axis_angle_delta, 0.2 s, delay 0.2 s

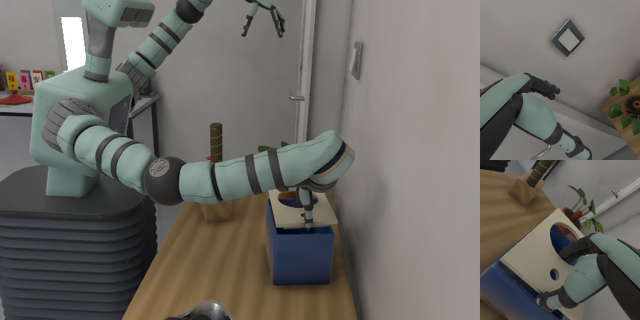R 620 -329 154, 3 6 -100, -7 100 6, 55, tips 13 5 104, 17 73 106, 3 73 106. L 527 80 488, 0 0 -100, -100 0 0, 81, tips 13 10 103, 18 -89 104, 3 -90 105. Base. Camera 504 -1103 569, -3 93 -36, 100 3 1

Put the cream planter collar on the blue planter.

right position: -0.1 -0.2 -1.4; rotation: 0.73 0.46 0.51 0.7; gripper: 4.1; thumb: 0.0 1.1 0.0; index: 0.0 -0.7 0.0; middle: 0.0 -0.4 0.0
left position: 0.0 0.0 0.0
base: 0.0 0.0 0.0
